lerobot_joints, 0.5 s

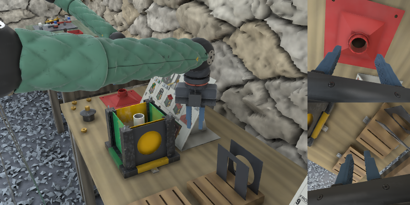R joints 37 73 -51 97 74 -79 -30, 680 -612 232, -1 0 -100, 77 -64 -1, 22. L joints 73 35 -107 97 -109 65 -23, 726 122 113, 0 0 -100, 100 -1 0, 68. Torso joints 886. Camera 250 -1220 660, 40 81 -43, 89 -46 -4
{"right_j1.pos": 37.1, "right_j2.pos": 72.8, "right_j3.pos": -51.2, "right_j4.pos": 97.3, "right_j5.pos": 74.5, "right_j6.pos": -79.2, "right_j7.pos": -29.7, "right_grip.pos": 20, "left_j1.pos": 73.5, "left_j2.pos": 35.2, "left_j3.pos": -107.3, "left_j4.pos": 96.5, "left_j5.pos": -108.6, "left_j6.pos": 65.4, "left_j7.pos": -23.0, "left_grip.pos": 61, "t1.pos": 885.6}

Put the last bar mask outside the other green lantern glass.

{"right_j1.pos": 40.2, "right_j2.pos": 71.5, "right_j3.pos": -51.4, "right_j4.pos": 87.4, "right_j5.pos": 76.2, "right_j6.pos": -79.7, "right_j7.pos": -60.9, "right_grip.pos": 20, "left_j1.pos": 73.4, "left_j2.pos": 35.2, "left_j3.pos": -107.3, "left_j4.pos": 96.5, "left_j5.pos": -108.7, "left_j6.pos": 65.3, "left_j7.pos": -23.0, "left_grip.pos": 61, "t1.pos": 886.8}
